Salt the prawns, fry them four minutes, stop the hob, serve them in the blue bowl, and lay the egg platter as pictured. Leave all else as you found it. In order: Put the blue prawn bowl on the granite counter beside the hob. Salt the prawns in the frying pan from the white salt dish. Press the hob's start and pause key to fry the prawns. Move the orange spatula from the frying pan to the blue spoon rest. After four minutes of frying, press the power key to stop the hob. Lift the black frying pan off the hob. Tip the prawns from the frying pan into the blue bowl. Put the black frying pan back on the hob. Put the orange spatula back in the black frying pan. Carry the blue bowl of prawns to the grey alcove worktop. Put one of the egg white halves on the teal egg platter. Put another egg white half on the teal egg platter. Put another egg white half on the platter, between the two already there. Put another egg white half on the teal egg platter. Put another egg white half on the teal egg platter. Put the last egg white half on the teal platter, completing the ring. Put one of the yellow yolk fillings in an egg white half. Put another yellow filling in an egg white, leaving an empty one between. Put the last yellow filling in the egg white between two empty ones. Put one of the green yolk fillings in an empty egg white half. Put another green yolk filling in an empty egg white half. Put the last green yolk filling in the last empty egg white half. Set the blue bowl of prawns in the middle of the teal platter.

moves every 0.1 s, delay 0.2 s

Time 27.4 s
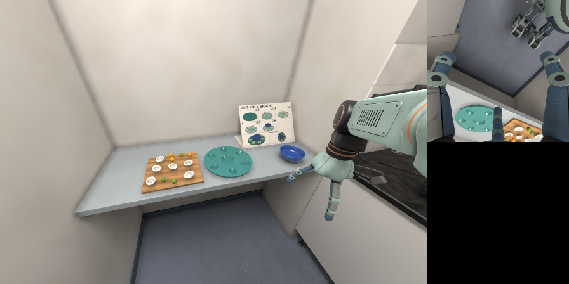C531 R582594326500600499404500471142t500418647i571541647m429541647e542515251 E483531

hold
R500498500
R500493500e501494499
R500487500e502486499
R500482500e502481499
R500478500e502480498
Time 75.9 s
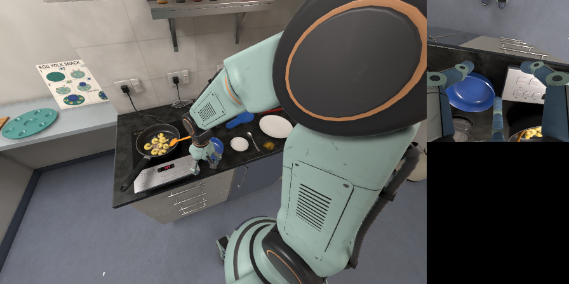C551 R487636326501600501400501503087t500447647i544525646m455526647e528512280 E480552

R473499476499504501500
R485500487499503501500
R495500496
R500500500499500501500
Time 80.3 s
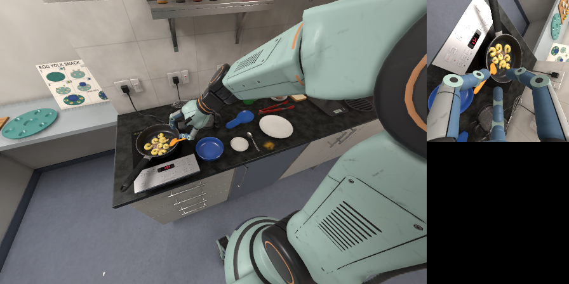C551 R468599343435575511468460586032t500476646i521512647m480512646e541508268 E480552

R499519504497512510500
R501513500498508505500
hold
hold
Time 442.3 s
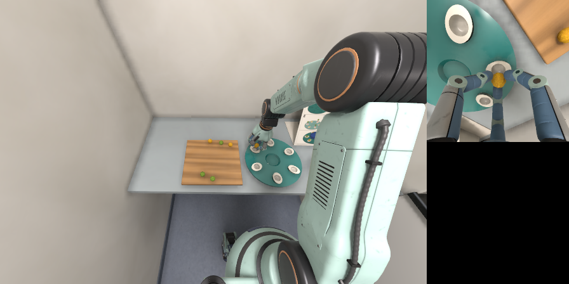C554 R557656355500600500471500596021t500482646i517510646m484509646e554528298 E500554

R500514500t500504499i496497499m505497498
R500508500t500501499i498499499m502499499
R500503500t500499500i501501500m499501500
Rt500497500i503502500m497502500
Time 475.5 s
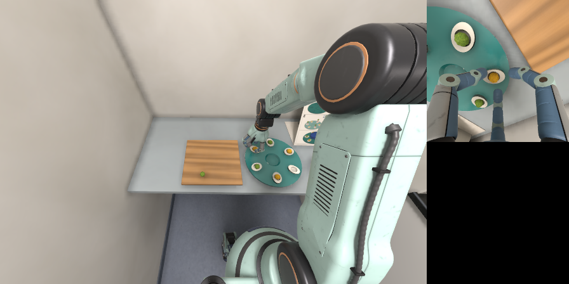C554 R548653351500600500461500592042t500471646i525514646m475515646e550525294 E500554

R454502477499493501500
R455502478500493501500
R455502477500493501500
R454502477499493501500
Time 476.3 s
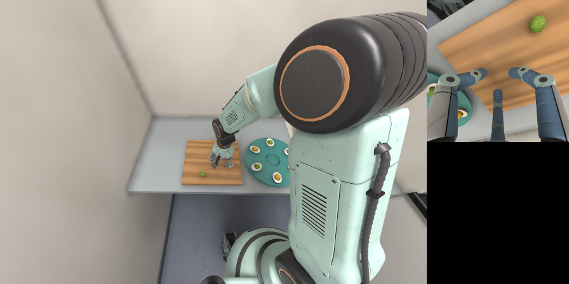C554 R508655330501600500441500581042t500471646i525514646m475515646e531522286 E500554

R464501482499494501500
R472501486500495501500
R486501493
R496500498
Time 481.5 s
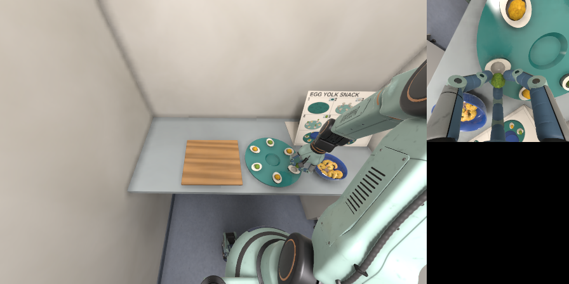C554 R602656326500600500485500599022t500481646i517510646m484509646e574522285 E500554

hold
R499508500
R499516499i493497497m505498498
R500518500
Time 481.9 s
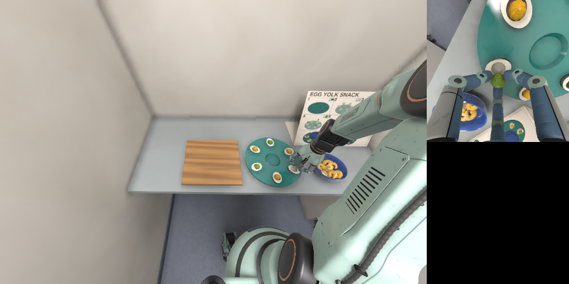C554 R602656326500600500485500599022t500481646i517510646m484509646e574522285 E500554

R500515500t500503499i495498498m504498499
R500509500t500501499i498499499m501499499
Rt500499500i501500500m499500500
Rt500497500i503501500m498501500
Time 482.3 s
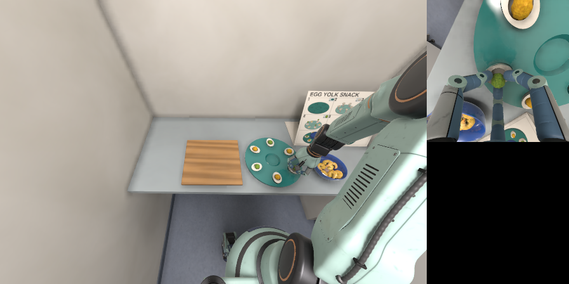C554 R601663325500600500485500599022t500481646i517510646m483510646e577526289 E500554

Rt500495500i505502500m496503500
Rt500492500i507504500m494504500
Ri505503500m496503500
Rt500497500
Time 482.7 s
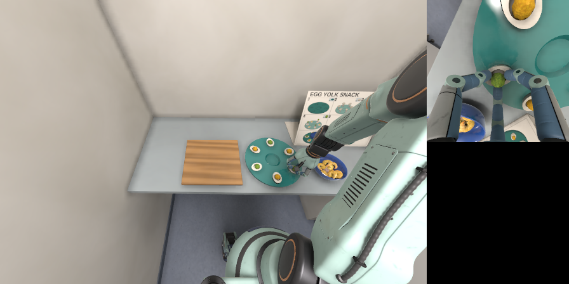C554 R601664326500600500485500599027t500478646i519511646m481511646e577526289 E500554

hold
hold
hold
hold
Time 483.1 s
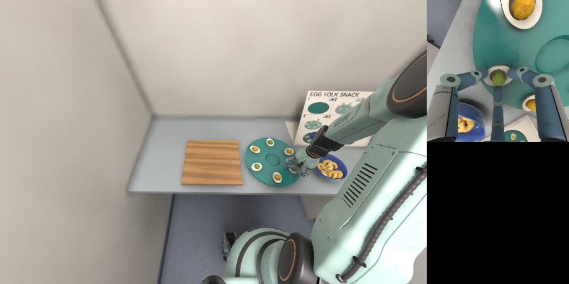C554 R601664326500600500485500599038t500472646i524513646m477514646e577526289 E500554

R501482500
R506465500t500494500i506503500m493503500
R522465500500496500500t500482500i516509500m483509500
R540474501500492500500t500471500i525515500m474515500
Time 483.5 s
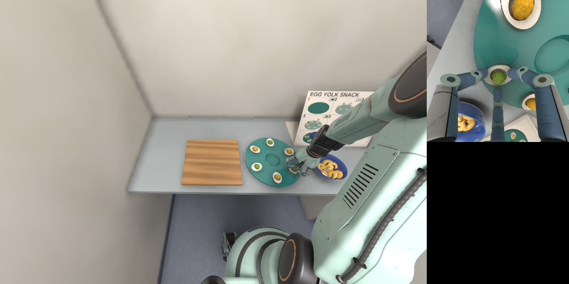C554 R601661325500600500485500599038t500472646i524514646m477514646e576524287 E500554

R551481503499490500500t500467500i531518500m469518500
R554486502499489500500t500464500i533519500m467519500
R554488502500489499500t500466494i533519492m467519492
R553488502500489499500t500476493i522513492m478513492
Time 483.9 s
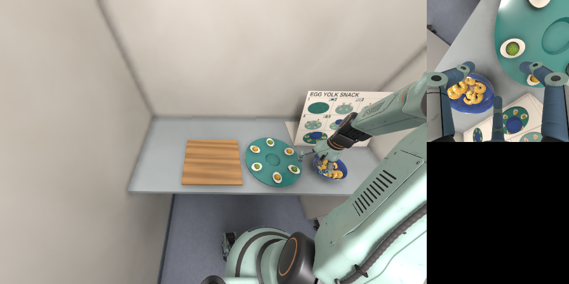C554 R617648326500600500475500597095t500444647i547527647m452527647e579522281 E500554

R545490501500491499500t500487495
R536492501500493499500t500495498
R519496501500496499500t500501500
Rt500499499
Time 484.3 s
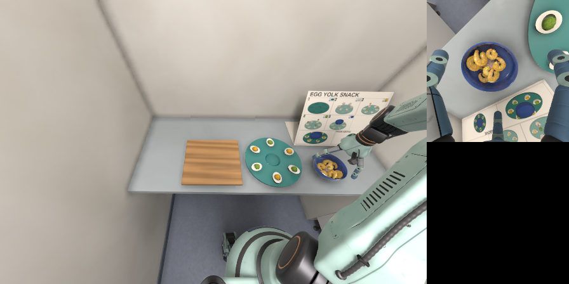C554 R639643327499600500460500592142t500409641i579546641m421546641e589526281 E500554

Rt500499499
hold
hold
hold
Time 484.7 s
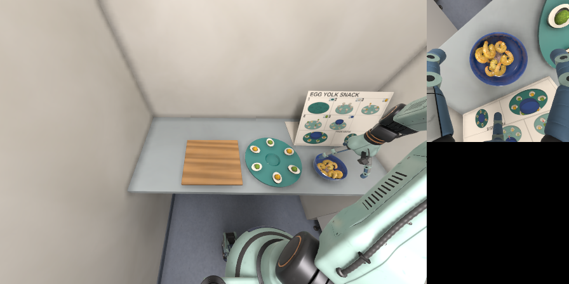C554 R644642327500600500457500590142t500407640i580546640m420546640e591527282 E500554

R500515500
R499531500
R499537500
R500535500
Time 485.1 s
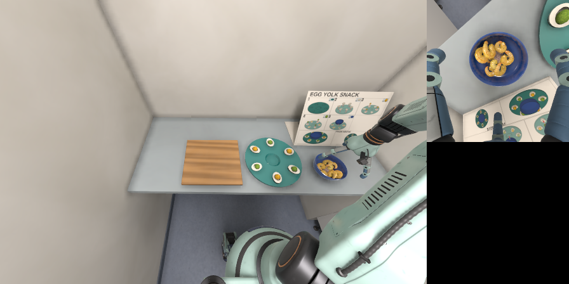C554 R644645327500600500457500590142t500407640i580546640m420546640e592528283 E500554

R500532500
R500527500
R500515500
hold
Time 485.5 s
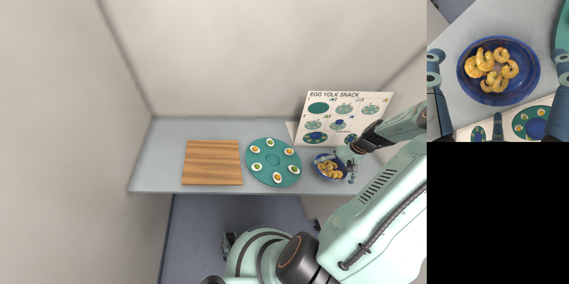C554 R644660327500600500457500590142t500407640i580546640m420546640e597535288 E500554

hold
Rt500506504i495497504m505497504
Rt500512507i490494507m510494507
Rt500512506i490494506m511494506
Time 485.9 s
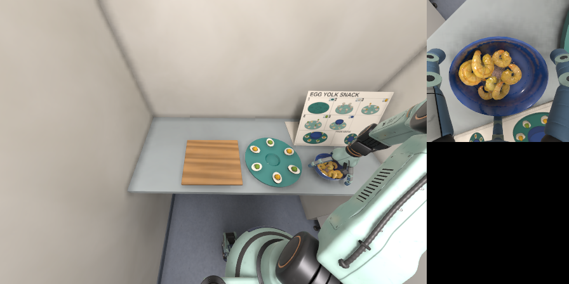C554 R644664327500600500457500590142t500407640i580546640m420546640e599537289 E500554

Rt500509503i489494504m511493504
Rt500506501i495497501m510494501
Rt500504500i502501499m501500500
Rt500504500m498502500
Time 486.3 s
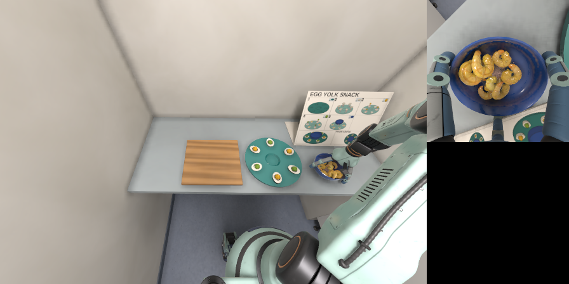C554 R644664327500600500457500590142t500419646i572542646m429541646e599537289 E500554

Rt500497500i490495503m508496502
Rt500505503i477487506m523486505
Rt500516504i466481505m535480503
Rt500522504i468482504m534482502
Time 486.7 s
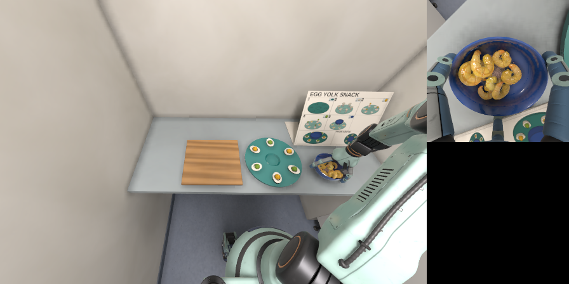C554 R644664327500600500457500590142t500424647i572541645m431540646e599537289 E500554

R500501499t500522504i470484504m531483502
hold
Rt500519504m529482502
Ri472484504m530481502
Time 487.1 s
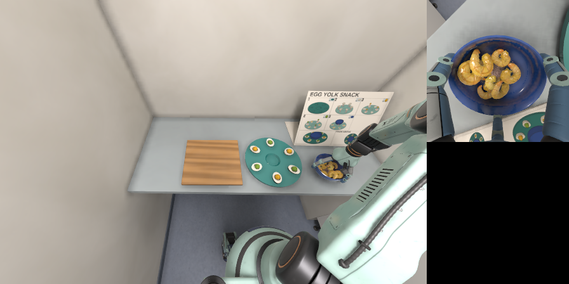C554 R644664327500600500457500590132t500424647i565536647m438535647e599537289 E500554

hold
R500497500
R500481500m529480502
R498464501
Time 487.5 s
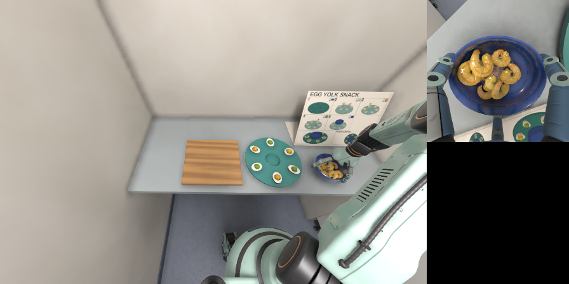C554 R644664327500600500457500590133t500423647i564537647m437535647e599537289 E500554

R491454502
R481456504i473483504
R466472508
R454489511t499520505i474483504m529480503
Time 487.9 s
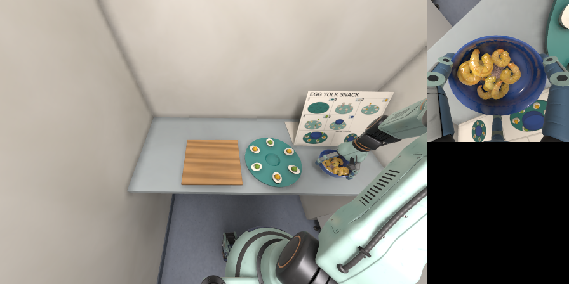C554 R642651327500600500457500590132t500423647i564536647m437534647e593530285 E500554

R448497513
R448498513t499521505m528479502
R448499512500500501500
R447499512
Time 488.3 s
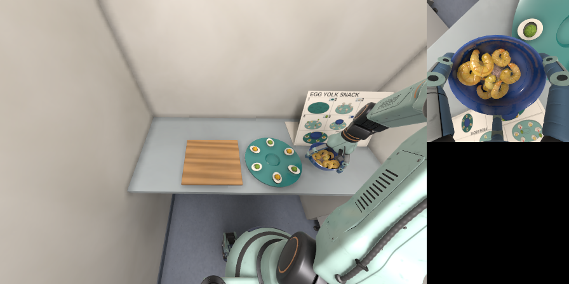C554 R623644332501600500457500590133t500421647i565535647m437534647e581523282 E500554

R448499512
R448499512t499522505i475484504m527479502
R447499512
R451502511
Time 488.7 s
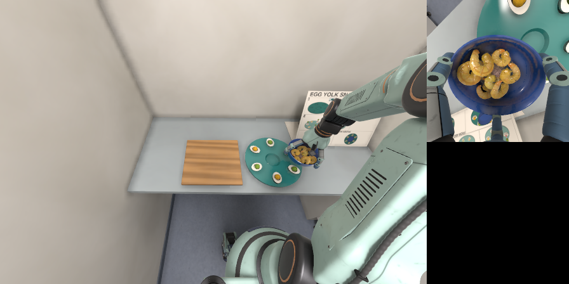C554 R601644337501600500457500590133t500421647i564535647m437533647e571520283 E500554

R466511508t499522505i476484504m527478502
R482518505t499523505
R493513502t499523505i477484504
Rt499523505
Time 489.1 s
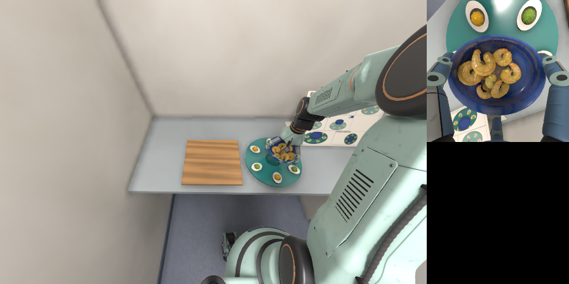C554 R582645341501600500457500590133t500421647i564535647m437533647e563520285 E500554

Rt499523505
R500499500t499523505i478484504m527478502
Rt499523505
Rt498523505i479484504
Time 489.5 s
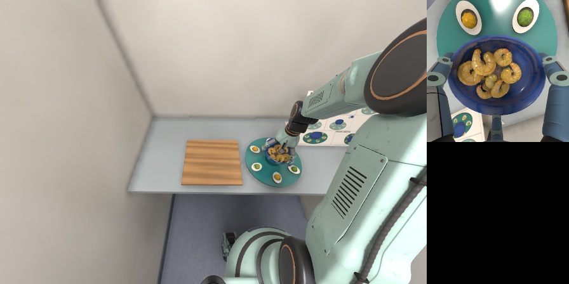C554 R579649342501600500457500590133t500421647i565535647m437533647e563521287 E500554

Rt498523505m527477502
R500502500t498523505
R500512500t498523505i480484504
R500521500t498523505m526477502
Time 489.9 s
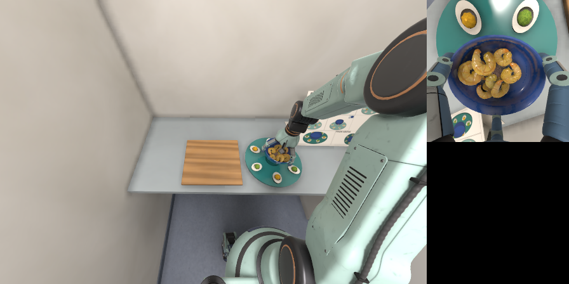C554 R579649342500600500457500590133t500421647i565535647m437533647e563521287 E500554

R500523500t498523505
R500520500t498524505
R500514499t498524505i481485504
R500509499t499517504i487489503m519485503
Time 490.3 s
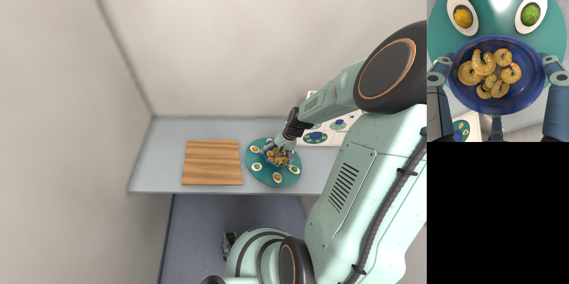C554 R579657342500600500457500590133t500421647i565534647m437533647e564525292 E500554

Rt500505502i496497502m505495502
Rt500499500i501501500m499500500
R500500501t500497500i502502501m497501500
Rt500496500i503502501m495503501
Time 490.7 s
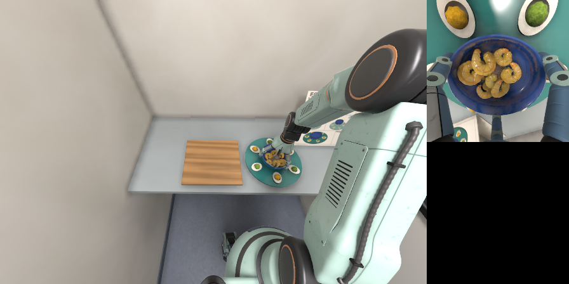C554 R579662342500600500457500590135t500420646i566535647m436533647e565527295 E500554

Rt500493497i506506498m490508498
Rt500494497i506506497m491508497
Rt500497497i504505497m496505497
Rt500502501i501502499
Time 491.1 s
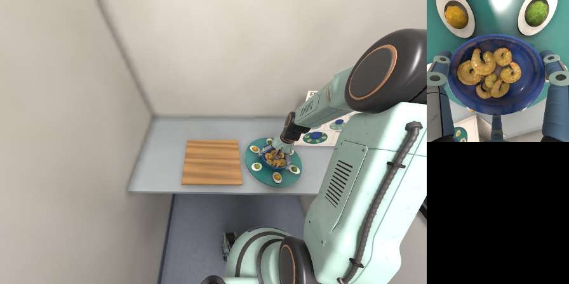C554 R579662342500600500457500590142t500413645i572539646m429538647e565527295 E500554

Rt500504502m501500500
hold
hold
hold
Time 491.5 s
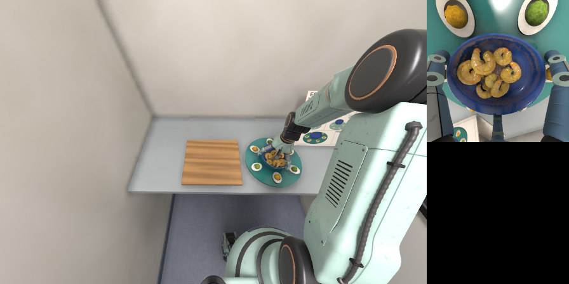C554 R579662342500600500457500590142t500412644i575543644m425543644e565527295 E500554

hold
hold
R500483500
R500465500
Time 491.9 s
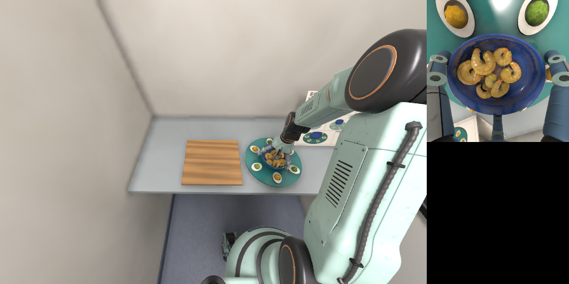C554 R579662342500600500457500590142t500414645i575543644m426542645e565527295 E500554

R500454499m500501500
R500452498
R501454495499499501500
R502459489499496501500
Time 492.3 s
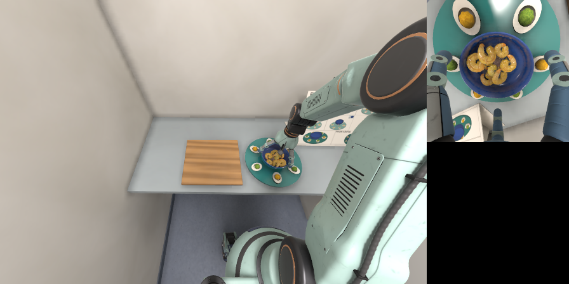C554 R579649342501600501457500590142t500414645i575543644m426543645e563521287 E500554

R504466482500490500500
R505471477500485499500
R506472472499483500500
R506473469499483500500
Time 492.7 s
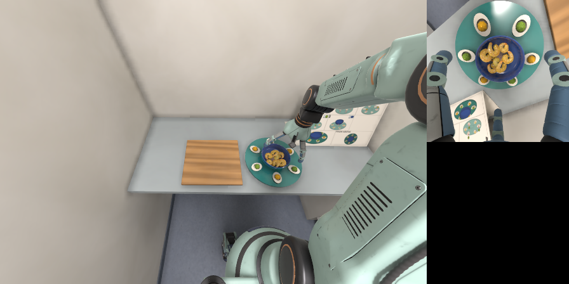C554 R580631337500600501450499587142t500414645i575543644m426543645e560513273 E500554

R507472468499483500500
R506472468499483500500
R505475472499485499500
R504480478499488499500
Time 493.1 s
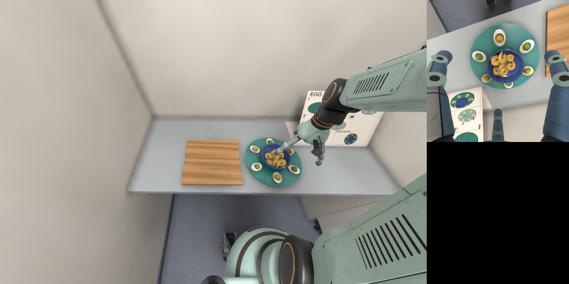C554 R582618324500600501429499571142t500414645i575543644m426543645e556508256 E500554

R503489487499493500500
hold
hold
hold
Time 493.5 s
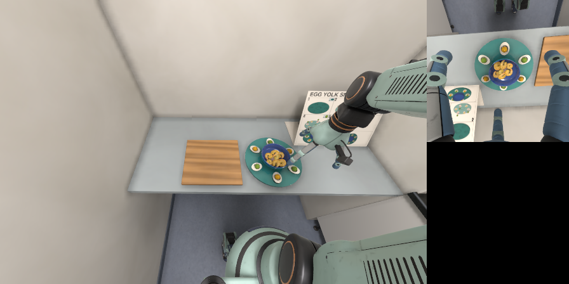C554 R584610314500600501418500557142t500414645i575543644m426543645e551506245 E500554

hold
hold
hold
hold
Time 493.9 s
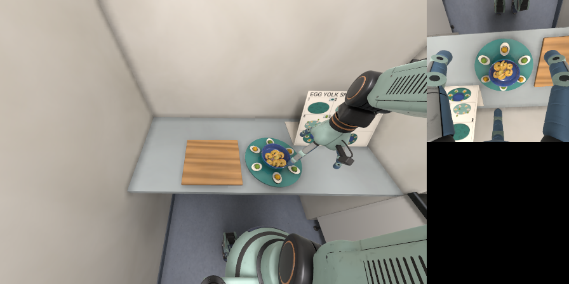C554 R584610314500600500418500557142t500414645i575543644m426543645e552506245 E500554

hold
hold
hold
hold
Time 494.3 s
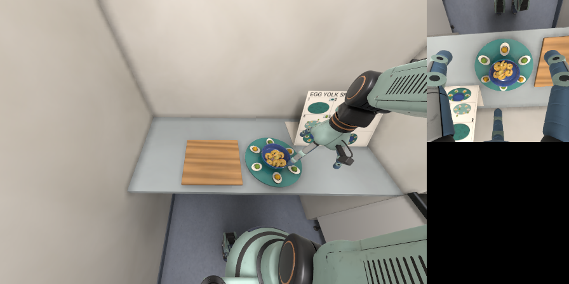C554 R584610314500600500418500557142t500414645i575543644m426543645e552506245 E500554

hold
hold
hold
hold
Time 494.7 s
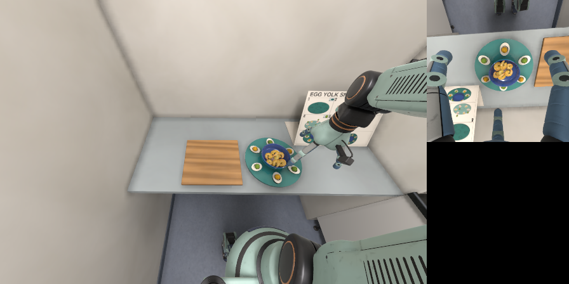C554 R584610314500600500418500557142t500414645i575543644m426543645e552506245 E500554

hold
hold
hold
hold
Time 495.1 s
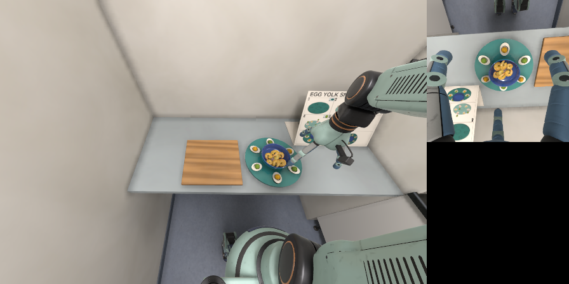C554 R584610314500600500418500557142t500414645i575543644m426543645e552506245 E500554

hold
hold
hold
hold
